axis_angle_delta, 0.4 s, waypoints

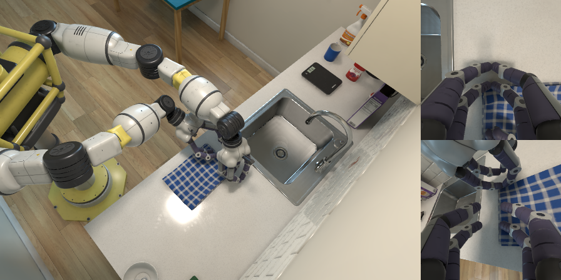R 914 186 970, 82 -4 -58, -40 -77 -50, 50, tips 30 -38 235, 29 38 235, -29 37 235, -29 -38 235. L 1048 83 947, 28 -20 -94, -50 -86 3, 0, tips 30 12 235, 29 -9 235, -29 -10 234, -29 11 234. Camera 961 -421 2160, -6 47 -88, 96 28 8

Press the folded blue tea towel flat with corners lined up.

right position: 0.0 0.0 -0.1; rotation: 0.88 -0.46 0.08 0.1; gripper: 5.0; thumb: 0.0 0.0 0.0; index: 0.0 0.0 0.1; middle: 0.0 0.3 0.1; ring: 0.0 0.0 0.0
left position: 0.0 0.0 0.4; rotation: 0.93 -0.26 0.27 0.3; thumb: 0.0 -0.4 -0.2; index: 0.0 0.6 -0.2; middle: 0.0 0.5 -0.2; ring: 0.0 -0.6 -0.2
